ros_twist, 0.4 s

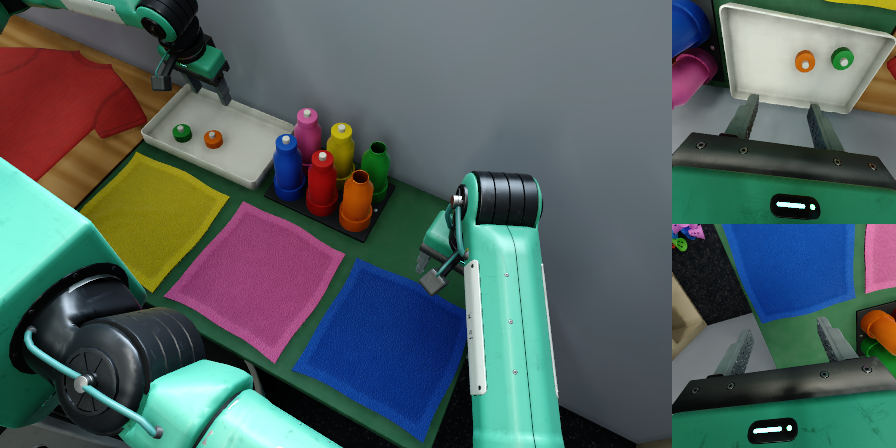R 419 -475 211, 0 2 -100, 0 100 2, 77. L 527 92 183, 21 2 -98, -10 99 0, 60. Base. Camera 76 -476 841, 44 26 -86, 56 -83 4

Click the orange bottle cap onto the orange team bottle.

right_twist: {linear: {x: 0.000, y: 0.000, z: 0.000}, angular: {x: 0.00, y: 0.00, z: 0.00}}
right_gripper: {position: 0.078}
left_twist: {linear: {x: 0.003, y: 0.071, z: -0.173}, angular: {x: 0.00, y: 0.00, z: 0.00}}
left_gripper: {position: 0.060}
cmd_vel: {linear: {x: 0.000, y: 0.000}, angular: {z: 0.000}}
